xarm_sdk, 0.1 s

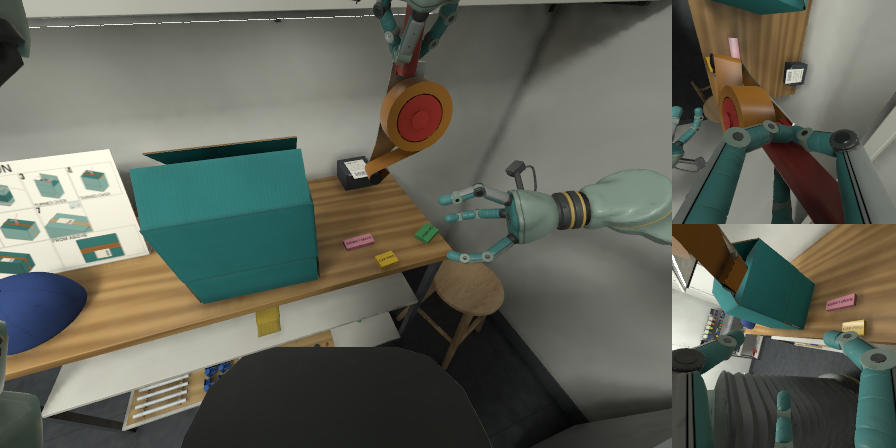R 430 -221 1049, 24 88 -42, -12 -40 -91, 99, tips 0 -57 147, 50 29 146, -50 29 147. L 542 -106 1299, 58 -3 -82, 53 78 34, 14, tips 0 13 143, 7 7 137, -16 -14 146. Base. Head 0 45. Camera 107 -4 1374, 71 0 -71, 0 -100 0
right.set_servo_cartesian([430.3, -221.0, 1049.4, -114.8, 0.5, -15.3])
right.set_gripper_position(593)
right.move_thumb(0.0, -57.5, 146.6)
right.move_index(49.6, 28.9, 146.2)
right.move_middle(-50.0, 28.9, 146.7)
left.set_servo_cartesian([541.7, -105.7, 1299.2, 157.3, 27.7, 134.7])
left.set_gripper_position(82)
left.move_thumb(0.0, 13.4, 142.7)
left.move_index(7.1, 6.8, 136.9)
left.move_middle(-16.3, -13.5, 145.8)
base.move(0.0, 0.0, 0.0)
head.move(0.0, 44.8)

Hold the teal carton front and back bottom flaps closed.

right.set_servo_cartesian([430.2, -219.2, 1050.3, -114.8, 0.4, -15.3])
right.set_gripper_position(596)
right.move_thumb(0.0, -57.7, 146.5)
right.move_index(49.2, 28.6, 146.2)
right.move_middle(-50.4, 29.0, 146.7)
left.set_servo_cartesian([541.1, -105.3, 1300.5, 157.5, 27.9, 134.8])
left.set_gripper_position(105)
left.move_thumb(1.0, -5.7, 131.6)
left.move_index(-16.9, 4.8, 120.0)
left.move_middle(13.7, 22.4, 107.8)
head.move(0.1, 44.8)
